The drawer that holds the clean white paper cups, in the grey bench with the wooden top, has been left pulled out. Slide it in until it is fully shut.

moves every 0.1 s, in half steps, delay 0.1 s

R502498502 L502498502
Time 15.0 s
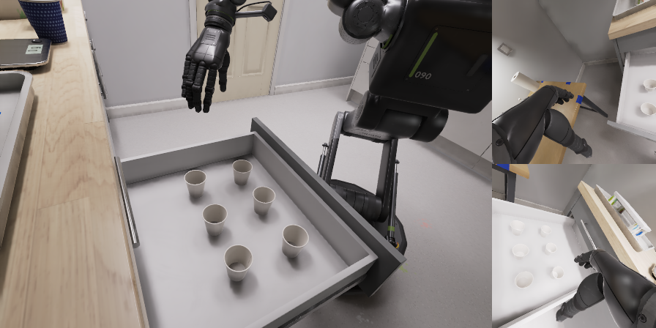C539 R488563387500600500470500405096t515488623i521606624m504606625r487607622l472604602e526469465 L583524316500600500530500596096t515512623i521394624m504394625r487393622l472396602e668488324

Re500496494
Re503486484
R502496500e505480476
Re507480476
Re505484476
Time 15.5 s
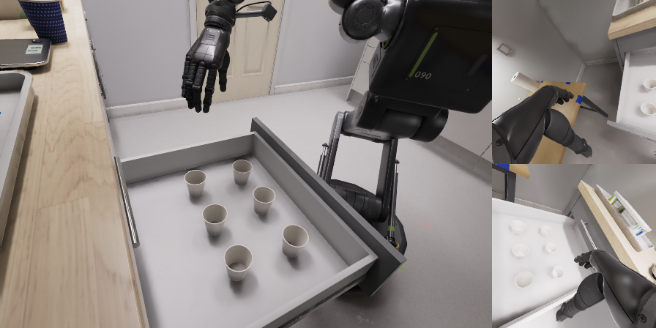C539 R488563387500600500470500405096t515488623i521606624m504606625r487607622l472604602e527466462 L583524316500600500530500596096t515512623i521394624m504394625r487393622l472396602e668488324

Re505484478
Re505486478
Re505486476
Re505486476
Re503486476
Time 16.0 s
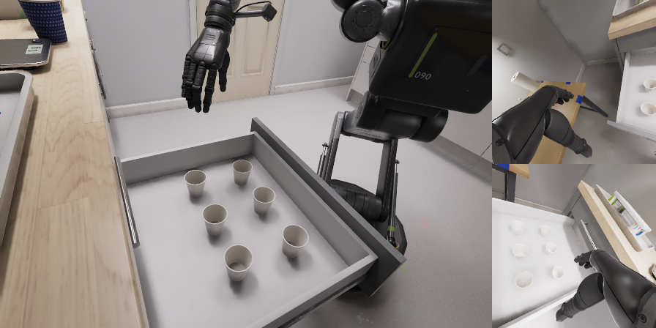C539 R488563388500600500470500405096t515488623i521606624m504606625r487607622l472604602e529462455 L583524316500600500530500596096t515512623i521394624m504394625r487393622l472396602e668488324

Re505486474
Re505486472
R506498500498500498500e503490476
R514504504494496494500e496504502
R524512509488494488500e485522531
